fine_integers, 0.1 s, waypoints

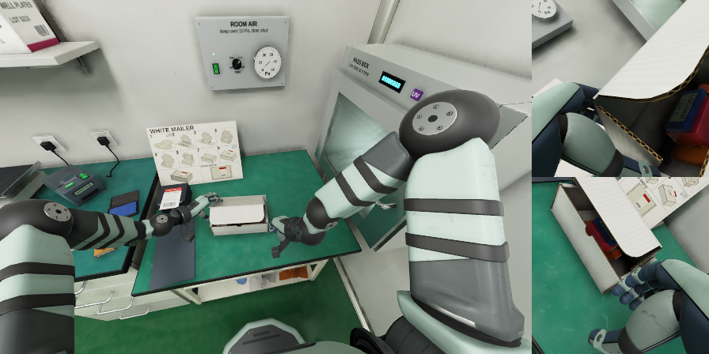R 389 -94 929, -9 12 -99, 97 24 -6, 43, tips 13 11 104, 17 67 106, 3 67 105, -10 68 102. L 565 119 896, 27 -45 -85, -66 55 -51, 69, tips 13 2 105, 18 -79 106, 3 -80 105, -10 -81 102. Base. Camera 132 -13 1492, 69 -12 -71, -17 -99 0
38931,-9396,92925,-18476,-23585,-531,4325,1270,1138,10423,1729,6728,10567,286,6717,10550,-1041,6811,10203,56533,11949,89642,-11933,27032,-8348,6928,1252,196,10474,1806,-7947,10558,325,-8038,10520,-1036,-8054,10238,0,0,0

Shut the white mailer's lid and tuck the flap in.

39008,-9052,92920,-18469,-23581,-523,4295,1284,1151,10425,1732,6723,10569,284,6700,10546,-1038,6829,10205,56525,11944,88981,-11935,27055,-8377,6775,1147,223,10470,1845,-7468,10585,331,-8145,10531,-1031,-8075,10235,41,16,1
